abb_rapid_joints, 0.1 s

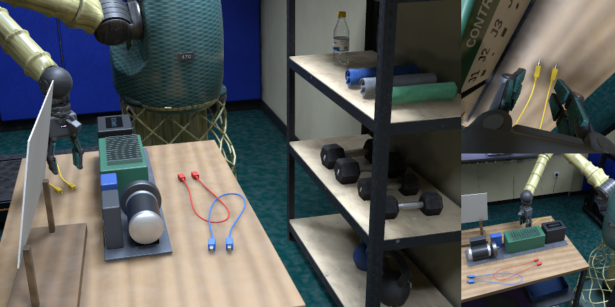R joints 146 59 10 120 -79 -55 26, 581 -448 872, -1 -1 -100, 23 -97 1, 57. Torso joints 623. Base. Camera 2350 -498 1530, -90 27 -35, 30 95 -3
MoveAbsJ [146.0,59.1,10.2,120.2,-79.1,-55.2,25.8], vmax, fine, tool0;
g_MoveTo 56.5;
Set_torso [623.3];
Set_base [0.0,0.0,0.0];

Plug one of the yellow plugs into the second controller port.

MoveAbsJ [145.3,59.0,10.4,120.0,-79.3,-54.8,24.9], vmax, fine, tool0;
g_MoveTo 30.5;
